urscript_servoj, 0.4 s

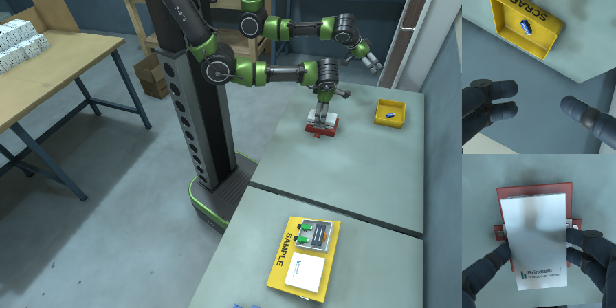R joints -40 16 69 36 -71 104, 433 148 62, 4 -2 -100, 29 -96 3, 51, tips 0 -35 145, 12 33 146, -12 33 146. L joints 20 -10 104 -29 -63 -54, 522 406 148, 76 6 -64, -39 83 -39, 40, tips 0 29 129, 12 -28 131, -12 -28 130. Torso joints 816. Base. Camera 749 -653 781, -50 45 -74, 75 65 -11
servoj([-0.6982, 0.2726, 1.2082, 0.6360, -1.2328, 1.8202]) # right
rq_move(151) # right
set_thumb([0.000, -0.035, 0.145]) # right
set_index([0.012, 0.033, 0.146]) # right
set_middle([-0.012, 0.033, 0.146]) # right
servoj([0.3562, -0.1708, 1.8172, -0.5077, -1.0935, -0.9392]) # left
rq_move(174) # left
set_thumb([0.000, 0.029, 0.129]) # left
set_index([0.012, -0.028, 0.131]) # left
set_middle([-0.012, -0.028, 0.130]) # left
set_torso([0.816])
set_base([0.000, 0.000, 0.0000])

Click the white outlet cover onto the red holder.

servoj([-0.6979, 0.2748, 1.1978, 0.6376, -1.2264, 1.8154]) # right
rq_move(181) # right
set_thumb([0.000, -0.002, 0.135]) # right
set_index([0.012, 0.006, 0.137]) # right
set_middle([-0.012, 0.006, 0.137]) # right
servoj([0.3560, -0.1689, 1.8151, -0.5077, -1.0940, -0.9392]) # left
set_base([0.000, 0.000, -0.0002])
